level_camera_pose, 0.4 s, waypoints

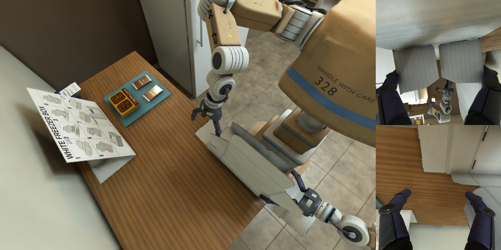R 17 622 299, -20 96 -17, 66 0 -75, 114, tips 0 -66 146, 0 65 146. L 277 702 105, -65 38 66, -74 -11 -66, 126, tips 0 86 137, 0 -80 141. Base. Camera 1574, -7 89 45, 100 8 0
R504655325480596483566500425114t500500500i500500500 L569675276435538566426489434126t500500500i500500500 B500500500

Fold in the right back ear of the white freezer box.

R503665335480597483566500425115 L569676276435539566426488434126t500476509i500539508 B500501500
